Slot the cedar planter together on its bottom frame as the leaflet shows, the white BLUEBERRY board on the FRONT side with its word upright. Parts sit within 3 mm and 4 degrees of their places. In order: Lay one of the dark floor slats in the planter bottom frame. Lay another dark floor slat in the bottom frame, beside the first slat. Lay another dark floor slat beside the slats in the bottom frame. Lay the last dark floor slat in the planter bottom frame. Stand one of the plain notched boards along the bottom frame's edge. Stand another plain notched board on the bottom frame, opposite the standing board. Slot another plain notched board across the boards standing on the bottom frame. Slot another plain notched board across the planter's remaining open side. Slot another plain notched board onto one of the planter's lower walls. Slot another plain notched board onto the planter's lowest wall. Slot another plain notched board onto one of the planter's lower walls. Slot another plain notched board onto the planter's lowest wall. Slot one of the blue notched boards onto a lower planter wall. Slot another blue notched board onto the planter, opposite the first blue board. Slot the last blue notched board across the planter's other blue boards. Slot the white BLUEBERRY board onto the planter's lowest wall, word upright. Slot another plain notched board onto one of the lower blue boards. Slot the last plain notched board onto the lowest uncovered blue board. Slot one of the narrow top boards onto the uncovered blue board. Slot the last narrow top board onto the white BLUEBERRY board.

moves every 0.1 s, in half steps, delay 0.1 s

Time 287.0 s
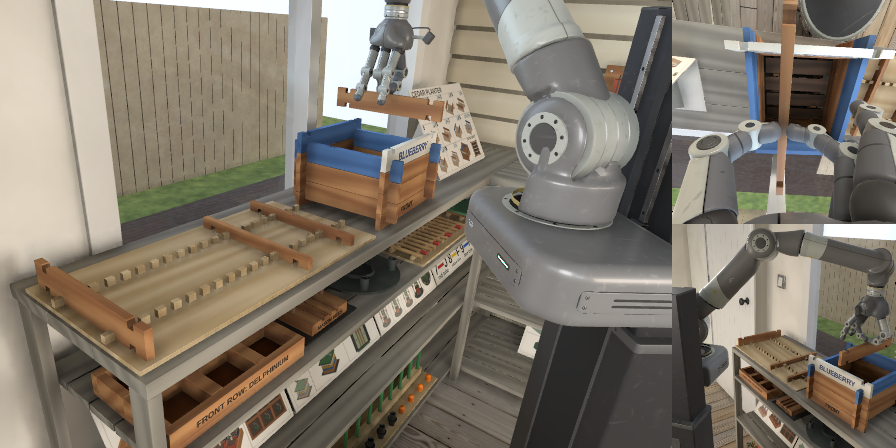C524 R538543565500600499448499414005t500484659i530595676m500513660r470603674e557463469

R515524560
R508526542
R504524521
R501522506
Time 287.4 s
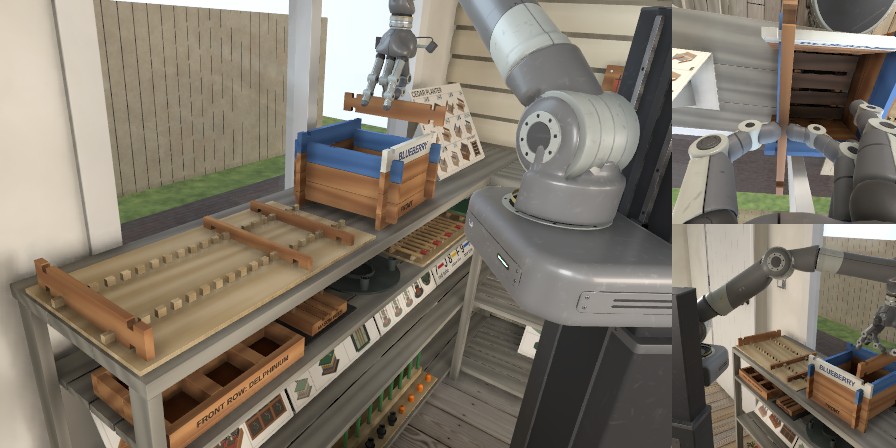C524 R542548579500600499448499414005t500484659i530595676m500513660r470603674e559476482

R498512500
hold
hold
hold
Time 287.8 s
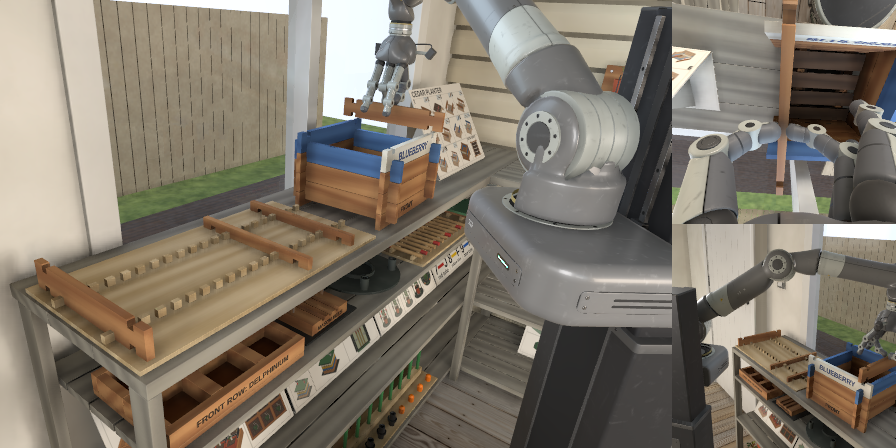C524 R542551580500600500448500414005t500484659i530595676m500513660r470603674e559477483

hold
R500502498
R500506498e491500496
R500508498
R498510498
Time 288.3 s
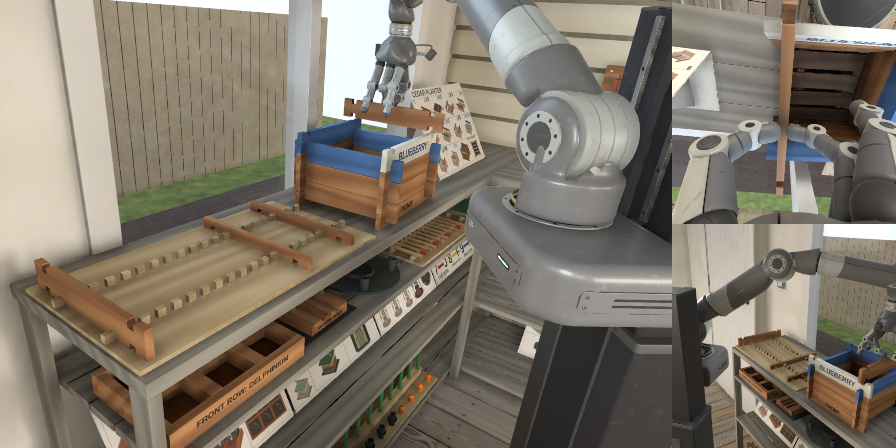C524 R542552580500600500448500414005t500484659i530595676m500513660r470603674e558477482

R502510498
R502510500
R500510500
R500512500
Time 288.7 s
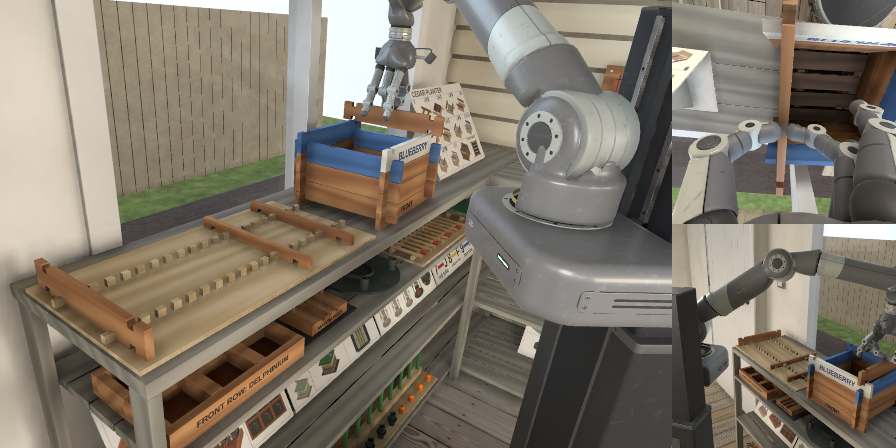C524 R542554579500600500448500414005t500484659i530595676m500513660r470603674e557477482

R500510500
R500510500
R500510500
R500510500
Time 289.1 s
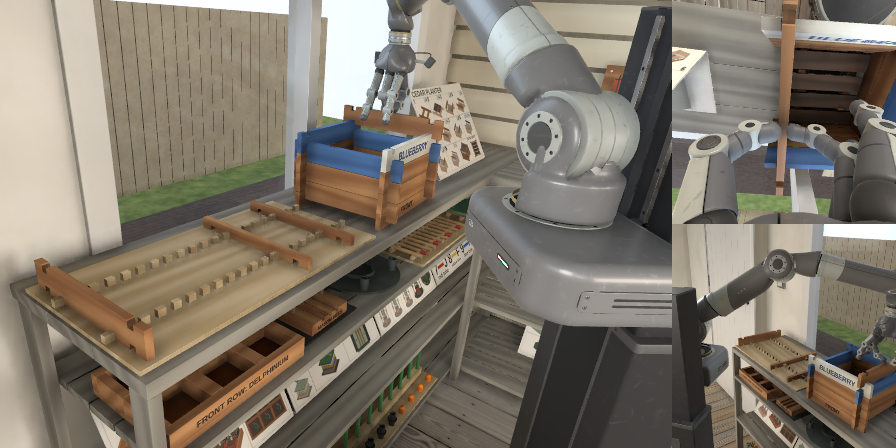C524 R542557580500600500448500414005t500484659i530595676m500513660r470603674e557478482

R498510498
R500510498
R500506500502500500500
R500504500
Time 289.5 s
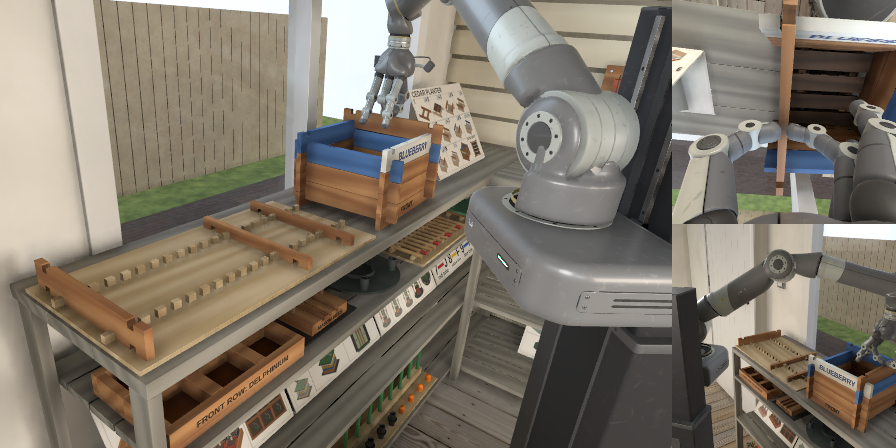C524 R542559579500600500448500414005t500484658i530595676m500513661r470603674e557478482

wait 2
Rt500503498m500495497r500503498
Rt500499500m500499500r500501500
Rt500498500m500502500
Rt500497500m500503500
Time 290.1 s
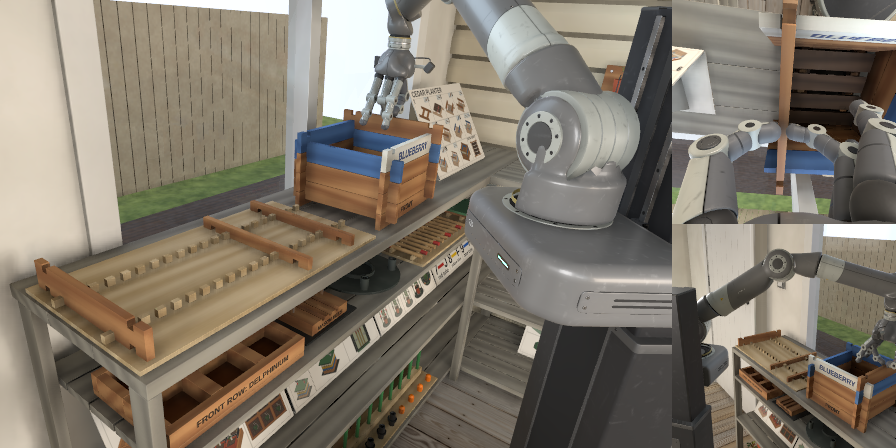C524 R542560580500600501448500414005t500484658i530595676m500513660r470602674e557477482

Rt500497500i500504498m500505500r500503498
Ri500516491m500503500r500512492
Ri500517491r500516489
Ri500516490r500515489
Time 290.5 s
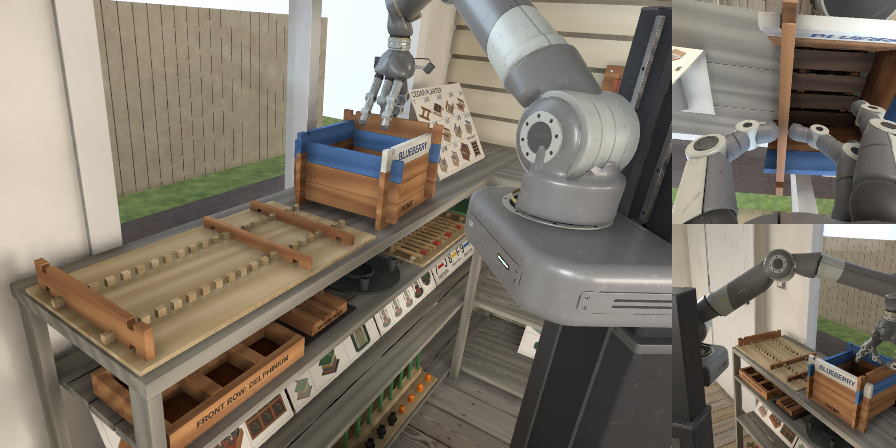C524 R542560579500600501448500414012t500481658i530599674m500516660r470606671e557477482

R500488500t500500499i500514490r500510491
R500470500i500513490r500505496
R494460489r500505496
R482462468
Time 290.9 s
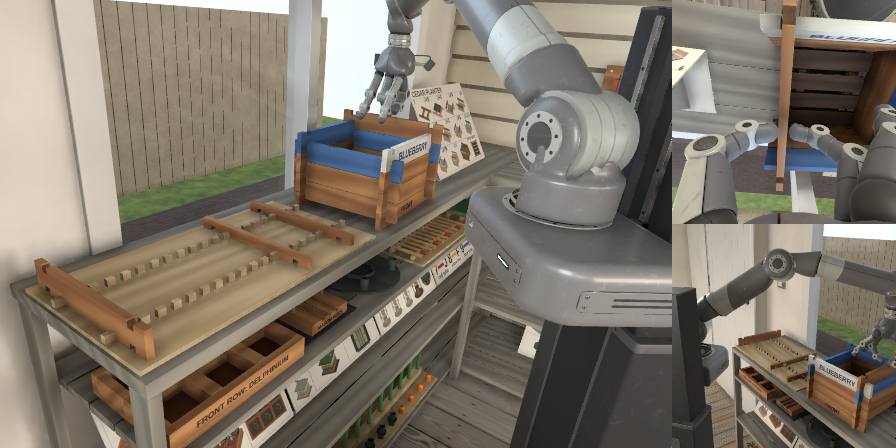C524 R542557580500600501448500414012t500481658i530619661m500517660r470619662e557477482

R464468442i500502498r500505496
R449478417
R440490401
R437498396
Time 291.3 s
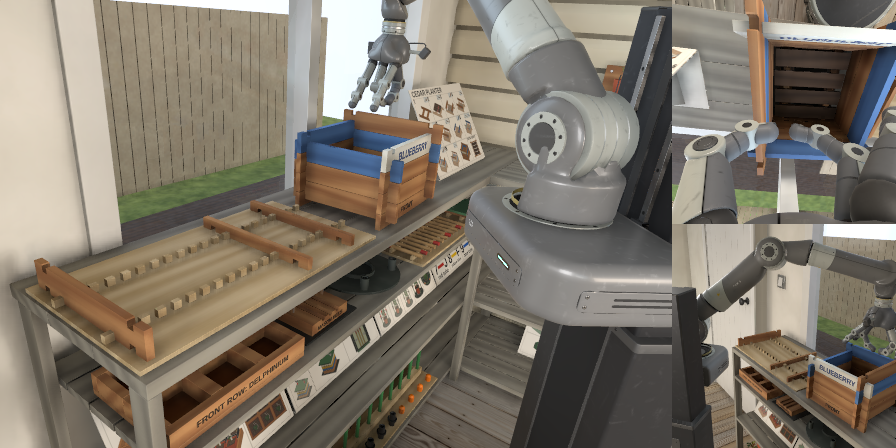C524 R535550568499600501448501414012t500481657i530624657m500517660r470623658e555466471

R437504396498502500500
R435508394
R435510394
R437512396
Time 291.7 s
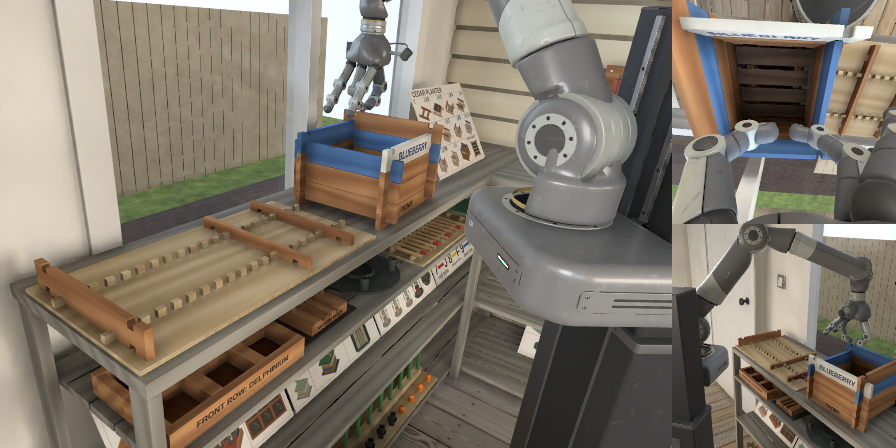C524 R520551544499600501447501415012t500481657i530624657m500517660r470625657e552454454

R437514396498502500500
R437514396
R437516396
R437516396
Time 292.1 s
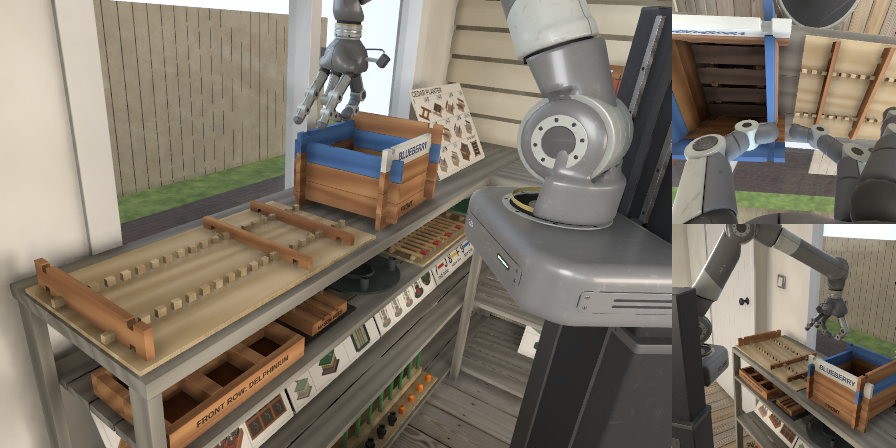C524 R506554521499600501447501415012t500481657i530624657m500517660r470625657e552448441

R437518396498502500500
R437518396
R437520396
R437518396
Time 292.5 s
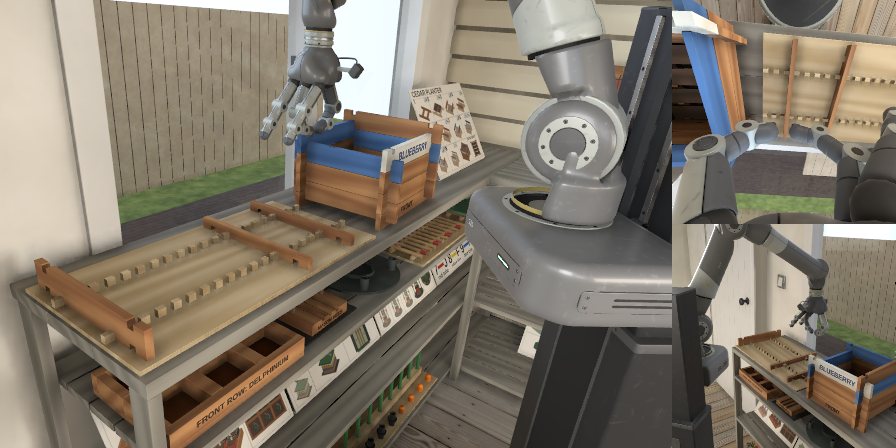C524 R492558498500600501446501416012t500481657i530624657m500517660r470625657e551445431

R437520396
R438522396498502500500e478504467
R437522396e474506466
R437520396
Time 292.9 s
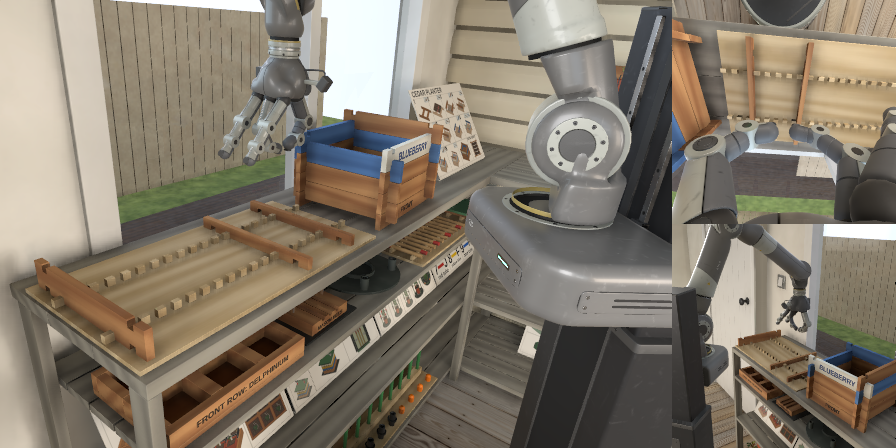C524 R478563475500600500445500417012t500481657i530624657m500517660r470625657e547445424

R438522398
R438524398
R436524398500502502500
R437524396
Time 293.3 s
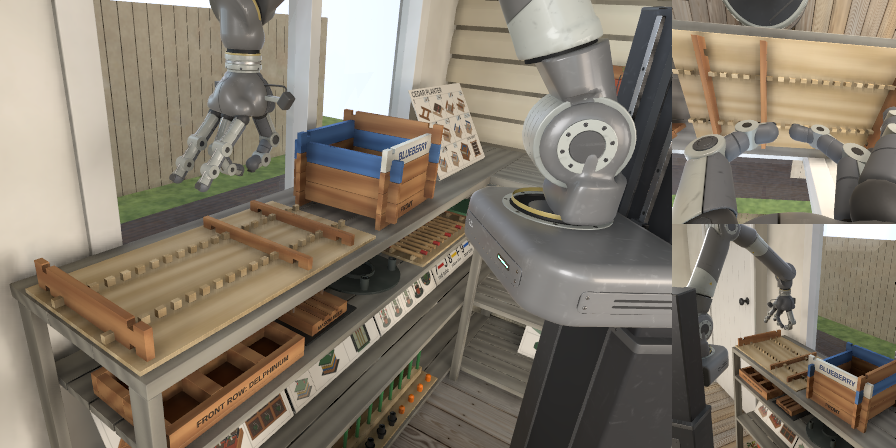C524 R463568452501600500445501417012t500481657i530624657m500517660r470625657e541448418

R438522396
R438524396
R438526398
R436528398
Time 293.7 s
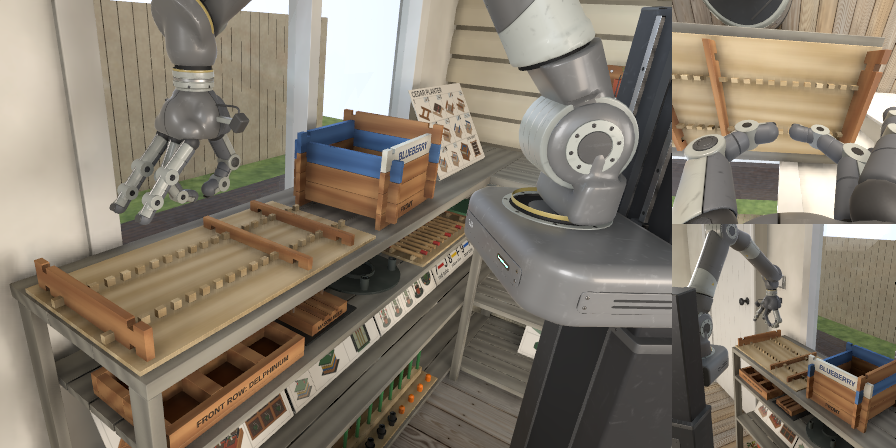C524 R449573428500600500444501417012t500481657i530624657m500517660r470625657e532453411

R438528400498502502500
R443528404
R449526415
R455524426
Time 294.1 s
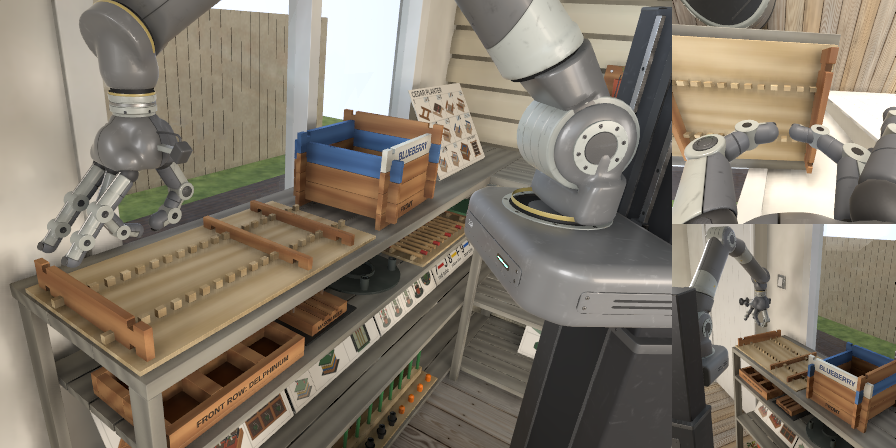C524 R435580406501600500443500418012t500481657i530624657m500517660r470625657e521461402

R464522442
R475522461
R486522477
R494522491
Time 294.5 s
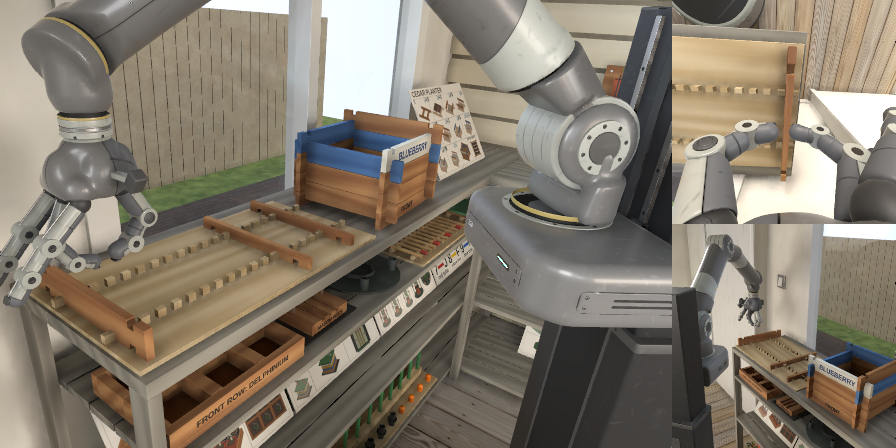C524 R427585393500600500443500418012t500481657i530624657m500517660r470625657e514469397

R498516500
R502508502500500500500
hold
hold
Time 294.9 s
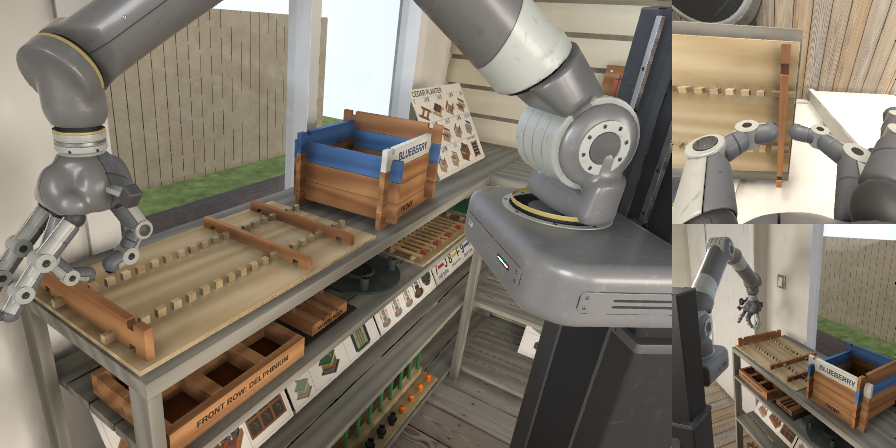C524 R426589392500600500443500418012t500481657i530624657m500517660r470625657e512471396

hold
hold
R488508510
R474518519
R463526525
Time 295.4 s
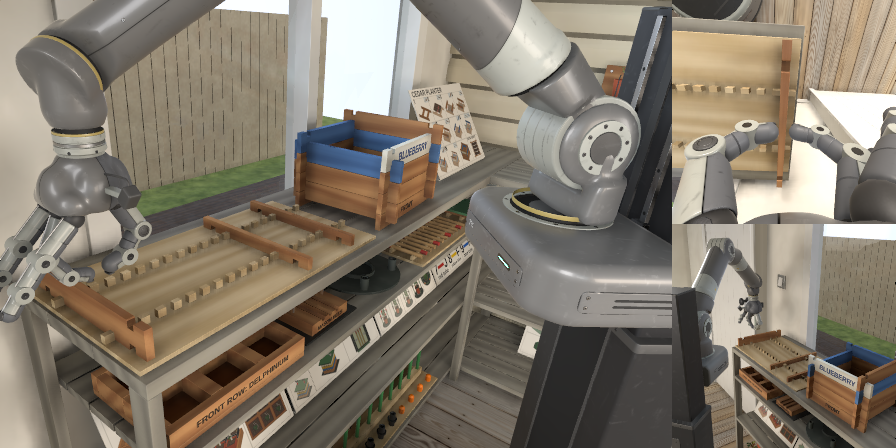C524 R425590393500600500443500418012t500481657i530624657m500517660r470625657e512472397

R460530527
R470530521
R481530515e482526499
R491524506
